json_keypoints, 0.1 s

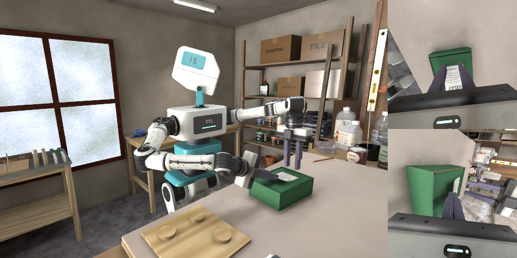R 575 -15 129, 17 90 -40, 2 40 91, 0. L 582 101 151, 3 0 -100, 100 -5 3, 35. Base. Camera 1022 -702 502, -80 55 -22, 57 82 -3
{"right": {"points": [554.0, -123.4, 177.3, 574.6, -19.5, 120.0, 575.1, -11.4, 138.4]}, "left": {"points": [578.0, 100.7, 270.6, 609.4, 99.3, 151.5, 554.2, 102.1, 149.7]}, "base": [0.0, 0.0, 0.000]}

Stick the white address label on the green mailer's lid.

{"right": {"points": [553.7, -123.1, 173.9, 574.4, -19.4, 116.3, 575.0, -11.3, 134.6]}, "left": {"points": [575.7, 75.2, 251.1, 607.2, 73.6, 132.0, 552.1, 76.4, 130.2]}}
